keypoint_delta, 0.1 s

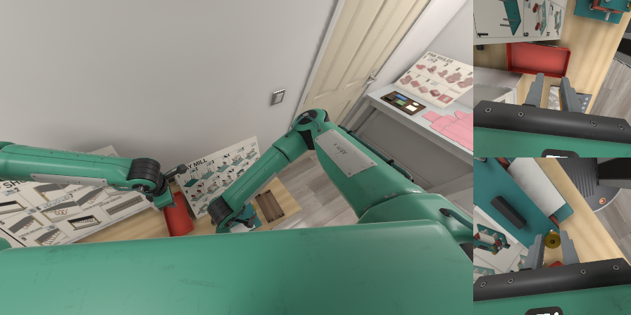R -44 697 144, 0 100 0, -5 0 -100, 26. L -244 582 211, 2 100 1, 46 0 -89, 26. Base. Camera 840, 0 82 58, 100 0 0

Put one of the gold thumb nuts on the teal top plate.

R501508500499499475501499525 L500500500501500500501500500 B500500500
